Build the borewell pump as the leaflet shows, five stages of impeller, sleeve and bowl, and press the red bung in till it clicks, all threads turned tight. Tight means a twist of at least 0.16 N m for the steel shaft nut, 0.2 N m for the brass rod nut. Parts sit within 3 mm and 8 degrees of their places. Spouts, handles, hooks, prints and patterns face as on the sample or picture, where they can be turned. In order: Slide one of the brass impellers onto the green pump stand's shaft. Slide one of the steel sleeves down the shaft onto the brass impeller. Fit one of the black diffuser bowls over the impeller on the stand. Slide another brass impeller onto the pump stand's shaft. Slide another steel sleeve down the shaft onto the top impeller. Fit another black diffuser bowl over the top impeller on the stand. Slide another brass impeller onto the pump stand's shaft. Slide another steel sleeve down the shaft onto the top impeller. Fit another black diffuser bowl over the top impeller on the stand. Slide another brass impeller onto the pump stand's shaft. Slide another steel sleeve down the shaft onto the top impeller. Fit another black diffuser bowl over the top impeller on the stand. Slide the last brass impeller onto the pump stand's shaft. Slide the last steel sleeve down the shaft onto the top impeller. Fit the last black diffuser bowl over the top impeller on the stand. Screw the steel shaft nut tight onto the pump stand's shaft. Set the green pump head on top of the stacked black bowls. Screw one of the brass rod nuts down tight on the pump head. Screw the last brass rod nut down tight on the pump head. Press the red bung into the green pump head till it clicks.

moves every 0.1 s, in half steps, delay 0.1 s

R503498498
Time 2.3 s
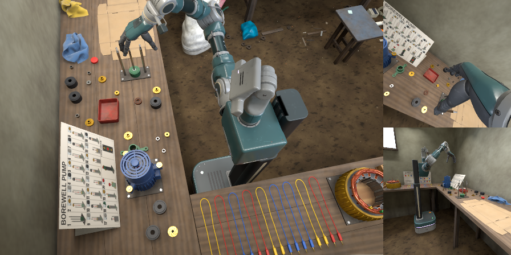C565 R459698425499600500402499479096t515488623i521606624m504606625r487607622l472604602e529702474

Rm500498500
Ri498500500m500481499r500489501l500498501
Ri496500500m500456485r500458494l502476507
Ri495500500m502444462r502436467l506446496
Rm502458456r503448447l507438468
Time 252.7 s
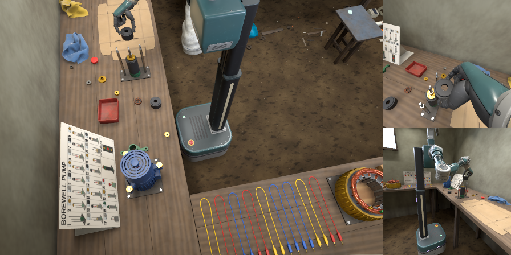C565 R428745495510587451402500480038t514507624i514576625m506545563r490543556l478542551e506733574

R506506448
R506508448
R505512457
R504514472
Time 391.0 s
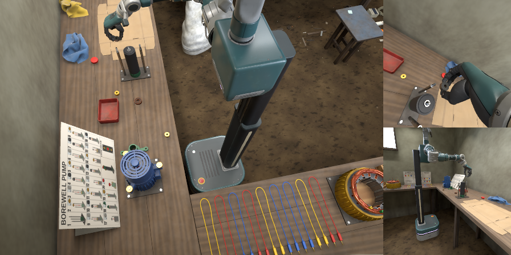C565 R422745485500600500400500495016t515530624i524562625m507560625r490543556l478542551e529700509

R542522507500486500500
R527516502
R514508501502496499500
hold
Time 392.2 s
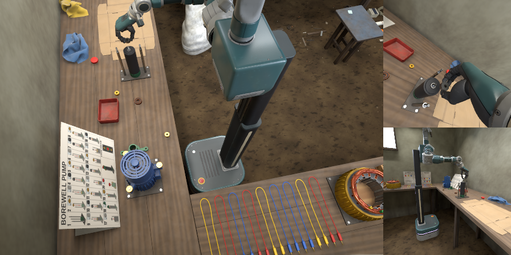C565 R430749487500600500401500486016t515530624i524562625m507560625r490543556l478542551e535702508

hold
hold
R503500493
R503502486
R504506479
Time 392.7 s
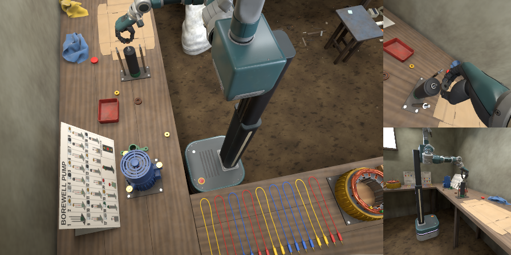C565 R430750486500600500401500486016t515530624i524562625m507560625r490543556l478542551e535702508

R502508476
R504510479
R503512486
R503512493
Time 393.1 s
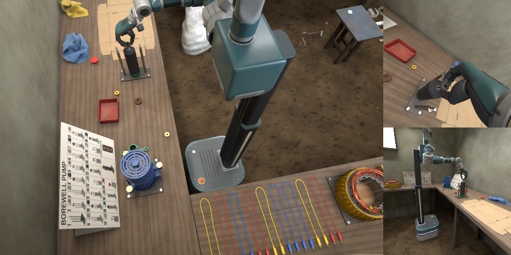C565 R430752482500600500401500486016t515530624i524562625m507560625r490543556l478542551e534703508

R501510497
R502508499
hold
hold
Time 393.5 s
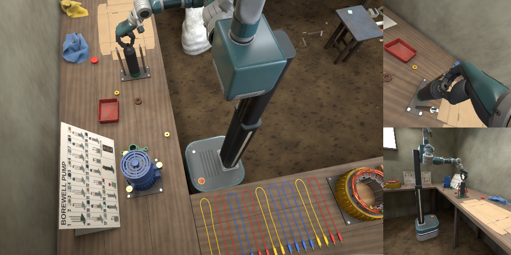C565 R430753482500600500401500486016t515530624i524562625m507560625r490543556l478542551e534704508

R499504498
R498502497
R500500496
R502498492t503517494i499489496m499494497
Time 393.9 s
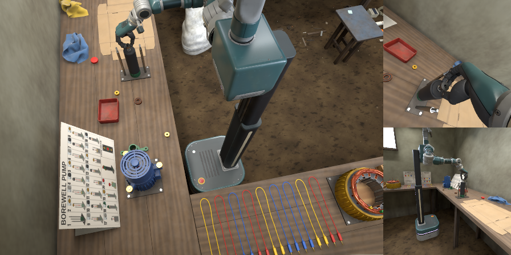C565 R430754482500600500401500486016t515530624i524562625m507560625r490543556l478542551e534704508

R507498491t503520494i499488496m499493497
R509498495t504521493m499492497
R509498499
R508498502
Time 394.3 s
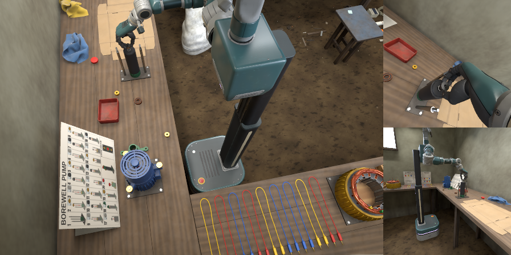C565 R430754482500600501401500486016t515530624i525562625m506561625r490543556l478542551e535704507

R505498501
R502500503
R498500501
R496498498
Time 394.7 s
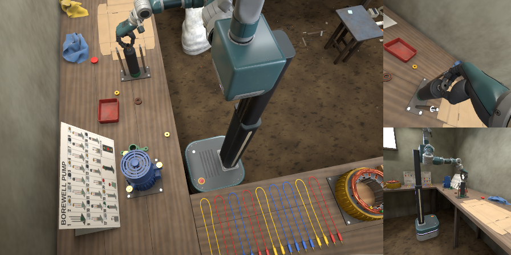C565 R430754483500600500401500486016t516530624i525562626m506560625r490543556l478542551e534704507

R497498495
R499500494
R503500493i497487495m500493497
R504500495
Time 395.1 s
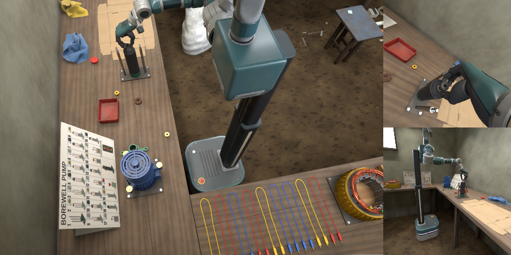C565 R430754482500600500401500486016t516530624i525562625m506560625r490543556l478542551e534704508

R505500497
R503502498
R502502496
hold
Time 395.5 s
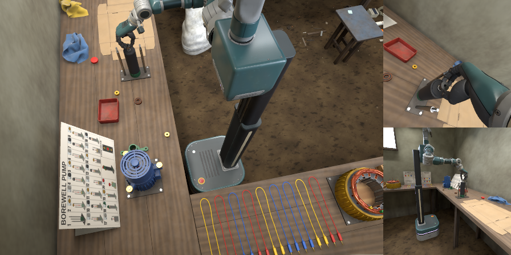C565 R430754482500600500401500486016t516530624i525562625m506560625r490543556l478542551e534704507

hold
R502502496
R502506496
R502510496
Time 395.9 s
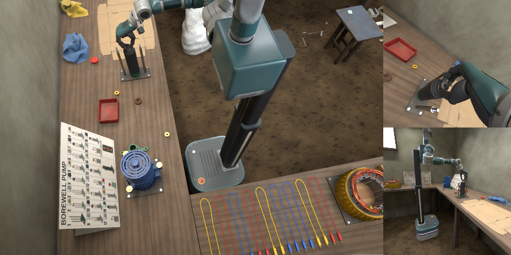C565 R430755482500600501401500486016t516530624i525562625m506560625r490543556l478542551e534704507

R502512496
R503512498
R503508498
R502504496
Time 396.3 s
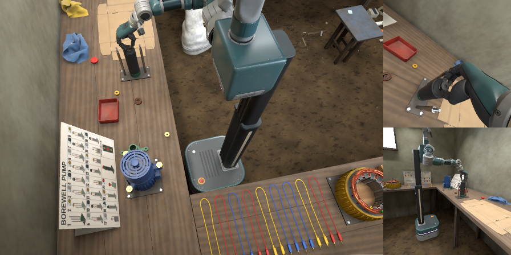C565 R430757483500600500401500486016t515530624i525562625m506560625r490543556l478542551e534705507

hold
hold
R502504496499540498500
R504502495499580498500
R503500493500602500500
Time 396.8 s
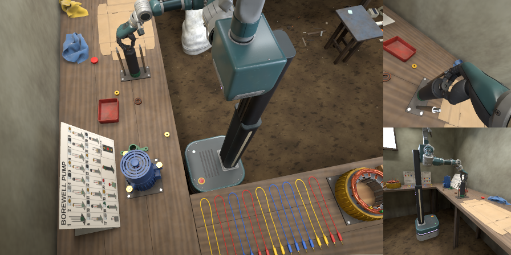C565 R430757483500600500400500504016t515530624i525562625m506560625r490543556l478542551e534711504

R501500495502604499500
R501498495502606499500
R501496495502598499500
R500496496500564500500
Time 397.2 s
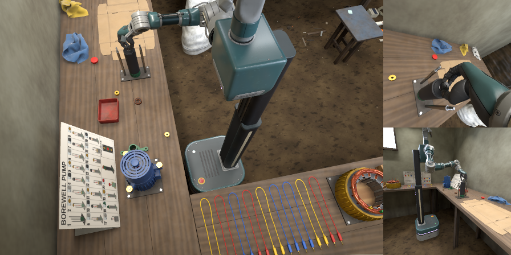C565 R431757482500600500428500569016t514530624i525562625m506560625r490543556l478542551e525726491

R500496496500526500500
Rt507520493i497487495m500491496
hold
Rt505515496i497490497m500493498
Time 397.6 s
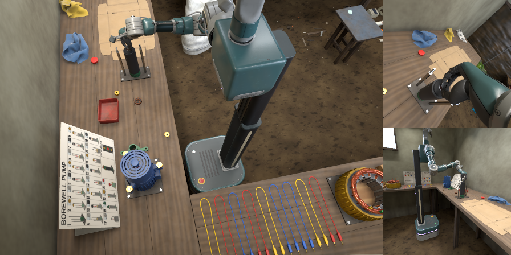C565 R431757482500600500443500582016t514530624i525562625m506561625r490543556l478542551e523728488

R496496500t501505499i499497499m500498499
R490496506t499500500i501500500m500501500
R482496509t499499500i501501500m500502500
R476498507t500500499i501503500m500503500
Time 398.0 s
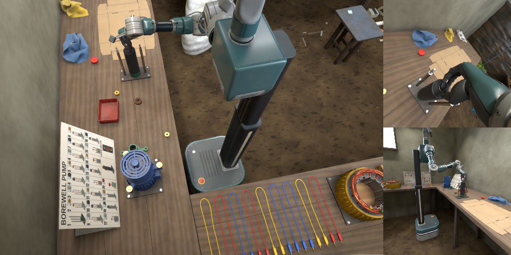C565 R430756483500600500442501582020t512525625i525561625m506561625r490543556l478542551e521727488

R472498512t502502499i500504500m500503500
R473498516t503502499i500506500m500507500r500499502l500499501
R481498523t504505499i499506500m500507500r500497503
R490498527t502508499r500498506l501498505
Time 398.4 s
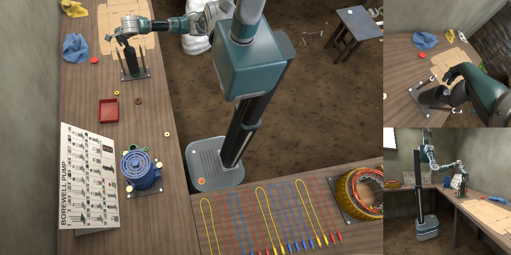C565 R424757484500600499442501582035t515516625i525567625m506566625r490542557l478541551e517727488

R503498528t499510499r500499504l501499504
R513498525t497509499r500500503l501499506
R525498518t494506499r500500502e520490514
R528498509t492501500r500500502l500499504e523492512
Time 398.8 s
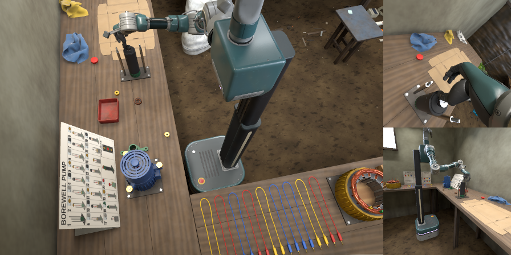C565 R424756489500600499443500582027t521528624i524570625m506570625r490540562l479540557e520726490

R528500497t492497500r500500502l500500502e521496508
R525502487t493494501r500500502l500500501
R518500480t496491501r500500502
R511500475t500490502r500500502
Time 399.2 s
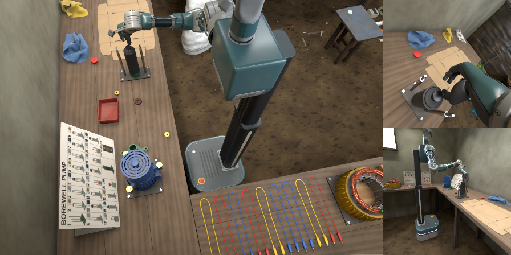C565 R429756490500600500443500582024t511531622i524570625m506570625r490540564l478539559e523725491

R501500474t502489502
R492500475t505489502
R483500480t507493502
R478500490t509497501
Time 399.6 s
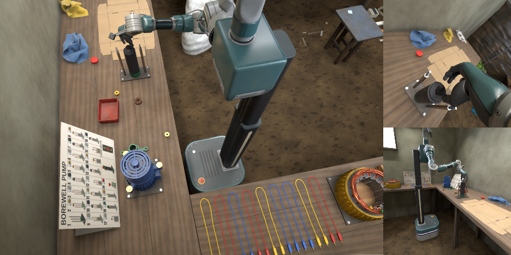C565 R429756485500600500442500582037t509518624i524570625m506570625r490540566l478539559e521727489

R478500502t507502500
R481498511t505505500
R490498518t502505500
R496498521t499507499
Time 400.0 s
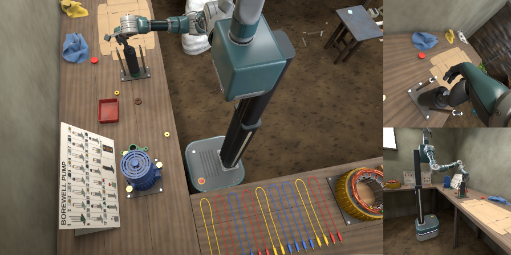C565 R424757485500600500443500582038t519517625i524570625m506570625r490540566l479539559e517726489

R505500520t497506499
R514498520t495506499
R522498517t492505499
R528500509t490502500
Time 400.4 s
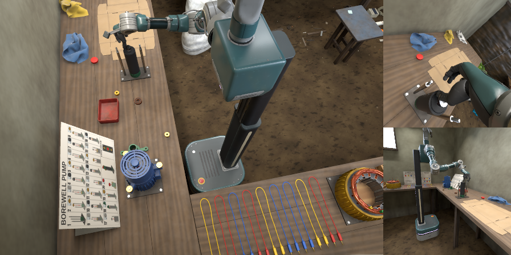C565 R424756489500600500443500582029t523526624i524570625m506570625r490540566l479539559e520725490

R530500496t489497500
R528502485t491493501
R519502477t494491501
R511502472t498490502
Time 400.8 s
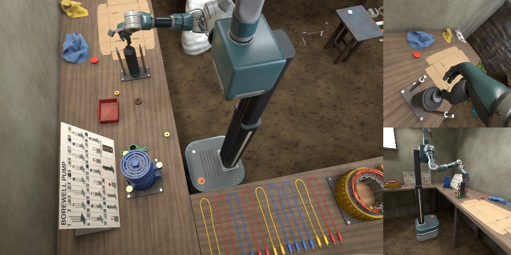C565 R429756490500600500443500582027t511527623i524570625m506570625r490540566l479539559e523726490

R500500472t501492501
R492500475t504493501
R484498484t506497501e480498498
R480498494t507501501e479496501
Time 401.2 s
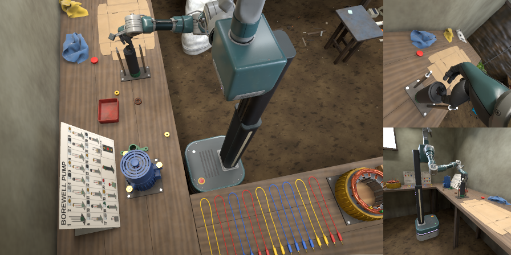C565 R429757485500600500443500582038t509517624i524570625m506570625r490540566l479539559e521727489

R480498502t506504500
R482498509t505507499
R487498517t504510499
R493498523t502511499
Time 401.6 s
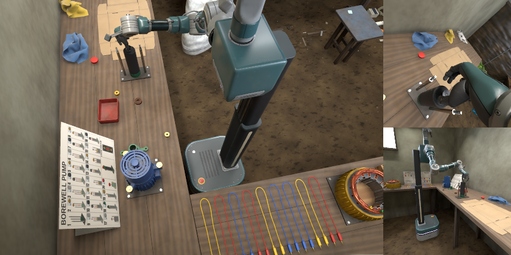C565 R425757485500600499443501582040t517514625i524570625m506570625r490540566l479539559e517726489

R503498524t499512499
R513500522t496511499
R524500516t494507499
R527500507t492502499
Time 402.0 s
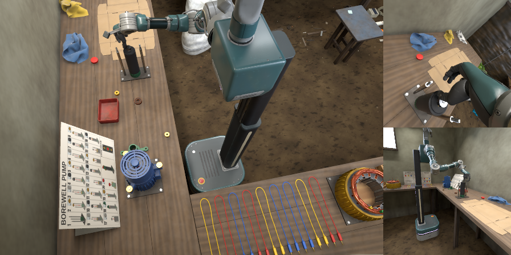C565 R424757490500600500443500582027t521528624i524570625m506570625r490540566l479539559e520725490

R528500497t492497500
R527500486t494494501
R517500478t497492501
R510500473t499490502
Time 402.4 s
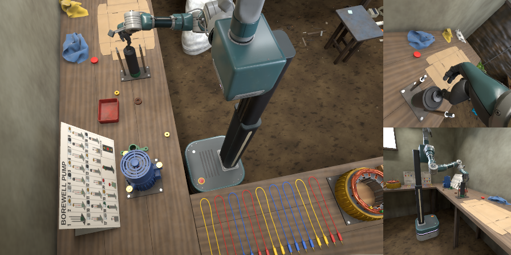C565 R429757490500600500443500582024t512530623i524570625m506570625r490540566l479539559e523726490

R501500474t502491501
R494500475t505490502
R493500481t508493501
R495498491t509497501
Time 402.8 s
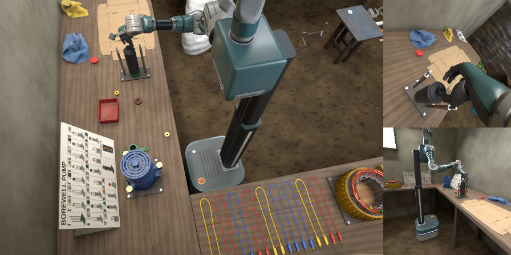C565 R429757485500600500442500582036t509519624i524570625m506570625r490540566l479539559e522727489

Rt507501500
Rt504503500
Rt503504500
Rt502505500
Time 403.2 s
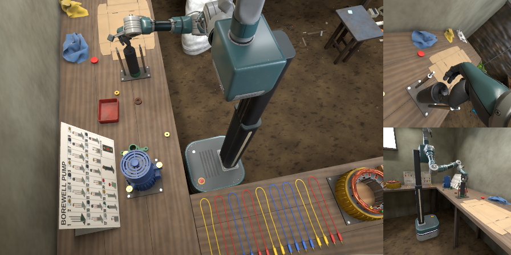C565 R429757484500600500443500582038t517517625i524570625m506570625r490540566l479539559e521727489

R496498498t501506500
R488498496t500507499
R481498500t500508499
R478500506t500509499
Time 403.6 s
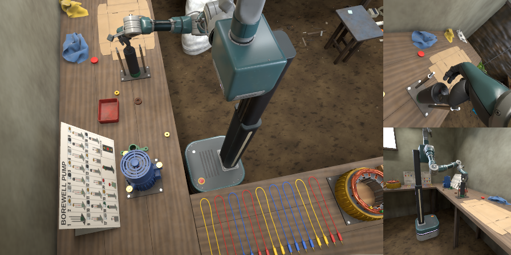C565 R427757484500600500442500582037t517517625i524570625m506570625r490540566l479539559e519727488

R481500516t499510499e485490507
R489498521t498511499
R498498524t497511498
R510498524t495508498
